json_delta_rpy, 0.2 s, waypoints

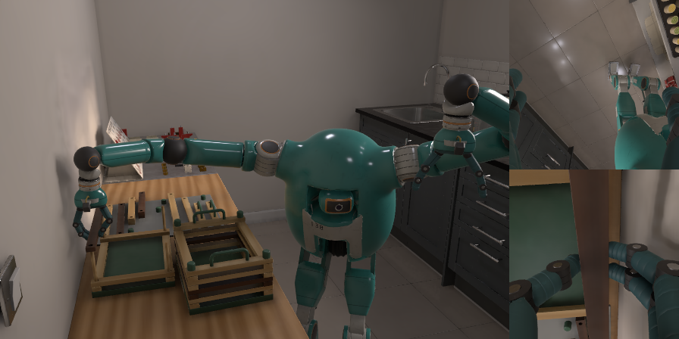R 493 -660 963, -1 -6 -100, 52 -85 5, 19, tips 0 -18 145, 12 18 146, -12 18 147. L 399 313 1169, 0 0 -100, 0 -100 0, 126, tips 0 75 145, 12 -74 147, -12 -74 147. Base. Camera 1504 189 1552, -90 -30 -31, -31 95 -2

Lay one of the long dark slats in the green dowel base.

{"right": {"position": {"x": 0.1, "y": 0.0, "z": -8.0}, "rotation": {"roll": 0.2, "pitch": -0.6, "yaw": 0.0}, "grip": 0.04, "thumb": {"thumb_x": 0.0, "thumb_y": 28.4, "thumb_z": -15.0}, "index": {"index_x": 0.0, "index_y": -23.3, "index_z": -9.9}, "middle": {"middle_x": 0.0, "middle_y": -25.0, "middle_z": -11.0}}, "left": {"position": {"x": -0.2, "y": 0.0, "z": 0.1}}}
